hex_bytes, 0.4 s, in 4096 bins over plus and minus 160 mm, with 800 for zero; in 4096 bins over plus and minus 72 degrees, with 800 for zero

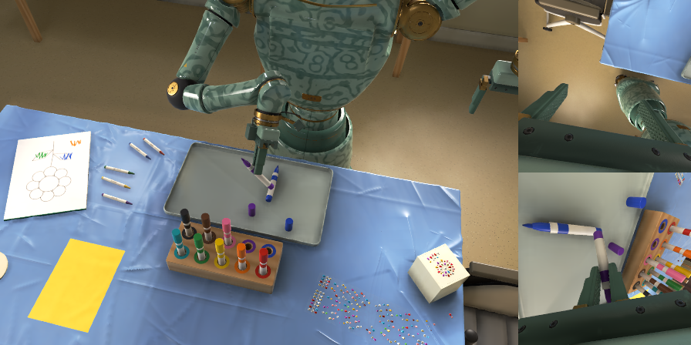R 1 950 722, -18 82 -55, 24 -51 -83, 14. L 548 742 727, 0 100 0, -97 0 23, 110. Base. Camera 1046, 0 80 60, 100 -1 0

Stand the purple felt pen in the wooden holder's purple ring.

70CB45942816733656FFF800800800800800800000800800800
